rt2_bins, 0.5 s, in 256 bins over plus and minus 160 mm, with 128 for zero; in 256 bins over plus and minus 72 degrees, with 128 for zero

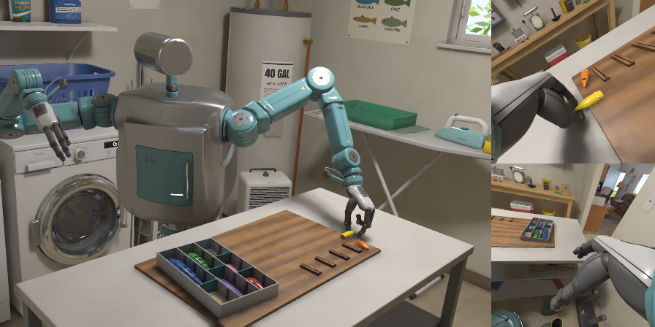R 438 -171 241, -24 41 -88, 87 50 0, 96, tips 15 -12 123, 21 106 124, 4 106 125. L 169 631 21, 22 -13 -97, -50 -86 1, 11, tips 16 -29 124, 15 -65 125, 7 -43 74. Base. Camera 1654 615 674, -93 -21 -31, -24 97 7

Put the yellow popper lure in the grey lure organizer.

0 128 128 128 128 128 128 0 128 128 128 128 128 128 128 128 128 128 129 128 128 128 128 243 128 123 128 128 133 128 128 128 128 128 128 128
